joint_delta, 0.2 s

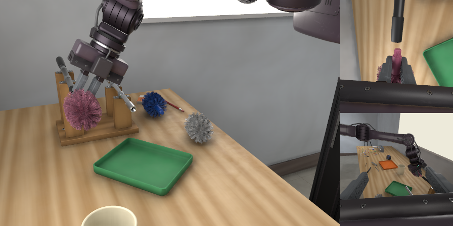R joints -1 72 19 109 -46 55 -128, 470 -245 415, 24 97 -7, 96 -22 19, 110. L joints 84 8 -80 36 -63 -28 -151, 763 119 171, 50 9 -86, -85 -15 -51, 15. Torso joints 749. Camera 717 767 431, -21 -89 -41, -97 22 2

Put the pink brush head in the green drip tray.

R498499502500499500499500 L462580490671504446577494
